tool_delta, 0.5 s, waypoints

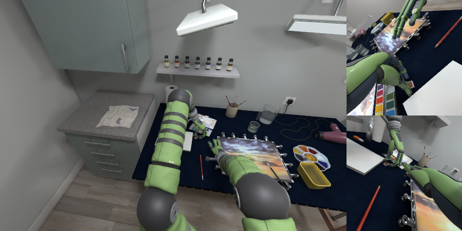R 259 810 540, -2 98 21, 23 -20 95, 31, tips 63 122 85, 27 162 112, 4 173 119. L 180 830 756, -8 100 4, -91 -9 41, 28, tips 15 -19 147, 23 -62 144, 6 -62 144. Camera 852, 0 64 77, 100 0 0

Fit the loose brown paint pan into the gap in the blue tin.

R500500500500500500501i500500500m500500500 L501498503501500500499t500499500i500500500m500499500
